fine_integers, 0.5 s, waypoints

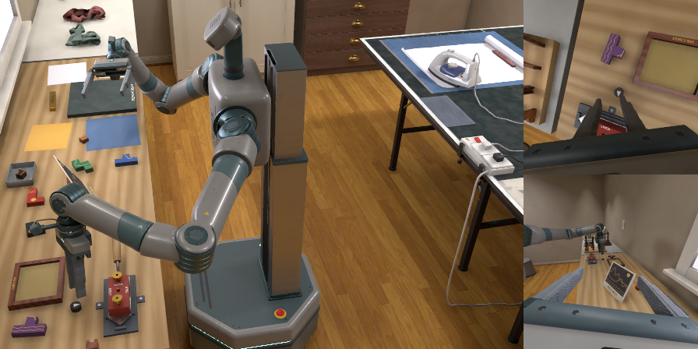R 489 -197 1082, 23 95 -23, 96 -26 -11, 128. L 560 538 884, 7 22 -97, 44 -88 -17, 42. Base. Camera 281 1664 2016, -15 -80 -58, -98 18 1
48945,-19691,108215,-16153,-11266,-11695,12800,56018,53799,88420,-28632,-6472,-1755,4225,0,0,0

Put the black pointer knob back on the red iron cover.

48947,-19689,108225,-16140,-11271,-11706,12800,57796,52951,84621,-23700,-17392,-3584,4224,-1,18,-1
